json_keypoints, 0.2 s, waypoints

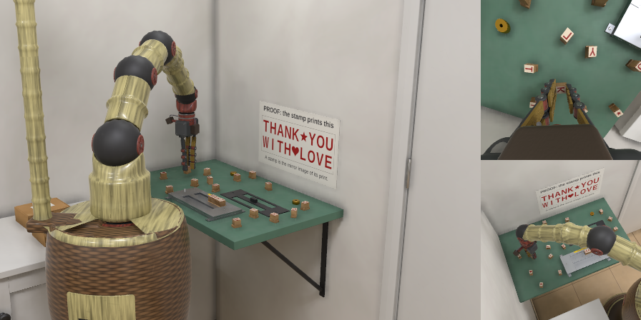R 784 -59 54, 0 0 -100, -91 41 0, 21. Camera -1448 -416 723, 96 7 -28, 7 -100 1
{"arm": {"points": [783.9, -59.5, 174.4, 802.7, -67.8, 54.4, 765.3, -51.1, 54.3]}}

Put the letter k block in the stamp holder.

{"arm": {"points": [764.7, -67.2, 199.7, 778.3, -73.9, 79.7, 751.1, -60.7, 79.7]}}
